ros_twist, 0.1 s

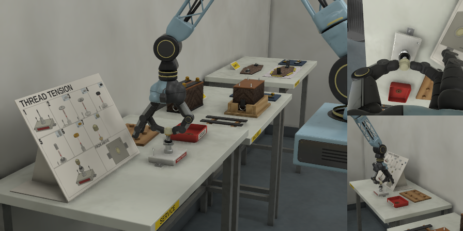R 634 6 90, 0 -1 -100, 96 27 0, 23, tips 0 -26 158, 30 100 174, 0 20 160, -30 99 175. Camera -93 1389 578, 44 -86 -27, -89 -46 0

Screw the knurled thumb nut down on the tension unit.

twist: {linear: {x: -0.009, y: -0.007, z: -0.002}, angular: {x: -0.03, y: 0.00, z: -1.96}}
gripper: {position: 0.008}
thumb: {thumb_x: 0.000, thumb_y: 0.000, thumb_z: 0.000}
index: {index_x: 0.000, index_y: -0.017, index_z: 0.004}
middle: {middle_x: 0.000, middle_y: 0.000, middle_z: 0.000}
ring: {ring_x: 0.000, ring_y: -0.020, ring_z: 0.005}
